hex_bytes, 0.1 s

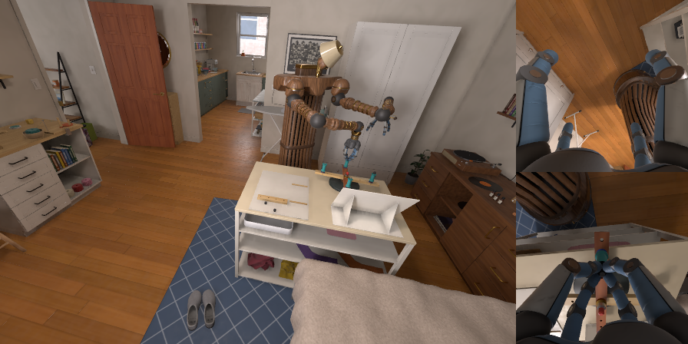R 823 829 1625, 0 100 0, 46 0 -89, 11, tips 0 -14 178, 15 0 177, 1 16 178, -16 0 178. L 1245 712 2051, 0 100 0, 6 0 -100, 195, tips 0 110 179, 110 0 179, 0 -110 179, -110 0 179. Base. Camera 1790, 3 53 85, 100 -6 0

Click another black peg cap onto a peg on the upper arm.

7FA8047DC800800800FFF8008008008008008008008008008008008007FF805800800800800000800800800800800800800800800800800800800800800
